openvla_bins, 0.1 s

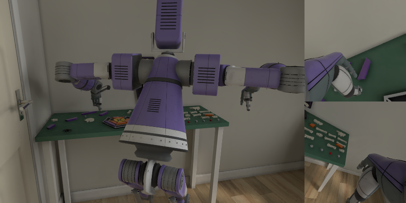R 534 26 1162, -1 97 25, 11 -25 96, 72, tips 15 -12 123, 15 106 124, 6 44 74, -10 40 66. L -370 56 1428, 10 97 24, 40 18 -90, 14, tips 15 -26 124, 15 -67 125, 6 -44 75, -10 -40 66. Base. Camera 469, 1 -97 -25

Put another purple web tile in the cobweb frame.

128 128 128 128 128 128 190 128 128 128 128 128 128 128 128 128 128 128 128 108 126 139 132 119 124 38 128 128 128 128 128 128 128 128 128 128 128 128 128 128 128
